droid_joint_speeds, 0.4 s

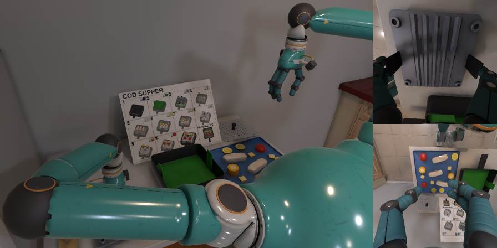R joints 9 147 48 103 -30 95 140, 321 -188 359, 0 0 -100, 0 100 0, 50, tips 0 -34 146, 12 33 147, -12 33 147. L joints 124 103 -114 122 -80 72 37, 386 376 61, 0 -1 -100, 100 -3 0, 126, tips 0 90 135, 12 -92 135, -12 -92 135. Torso joints 438. Base. Camera -214 461 712, 75 -40 -52, -47 -88 0

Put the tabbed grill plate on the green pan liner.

[0.01, 0.00, 0.00, -0.01, 0.00, 0.01, 0.00, 0.60, 0.000, 0.000, 0.000, 0.000, 0.000, 0.000, 0.000, 0.000, 0.000, 0.56, -0.12, 0.04, -0.07, 0.36, 0.44, 0.14, 0.00, 0.000, 0.000, 0.000, 0.000, 0.002, 0.001, 0.000, 0.000, 0.000, -0.002, 0.000, 0.000, 0.000]
